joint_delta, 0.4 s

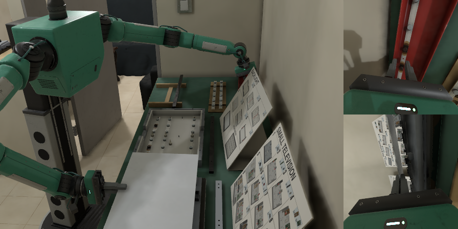R joints 55 77 -116 112 -82 -61 60, 495 -397 73, 97 25 -1, -1 0 -100, 2. L joints 66 48 -70 40 -101 60 -90, 751 630 51, 31 6 -95, -93 -17 -32, 24. Torso joints 725. Base. Camera 1009 -1196 814, -33 83 -46, 94 35 -5

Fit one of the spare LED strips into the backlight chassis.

R499499500498497495501498 L512601483714496626632506 B500500500
